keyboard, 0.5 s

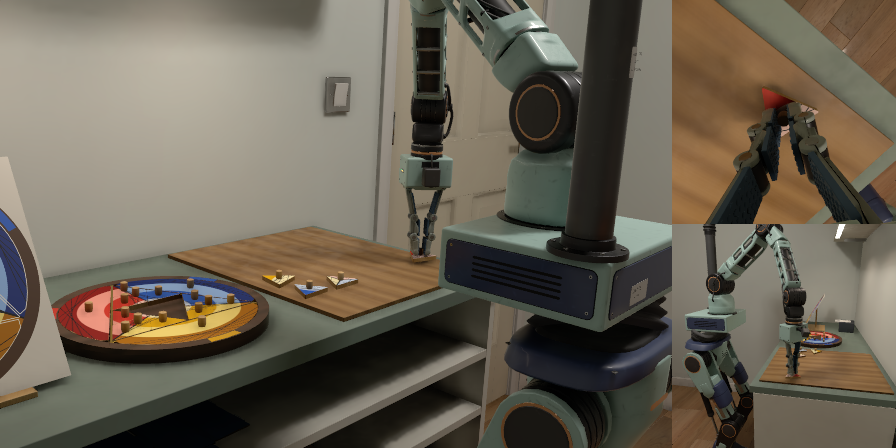R 188 365 1449, 0 100 1, 99 0 16, 10. Base. Camera 410, 1 22 98, 100 -4 0

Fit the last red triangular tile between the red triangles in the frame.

> a60 r39 s48 q9 x4
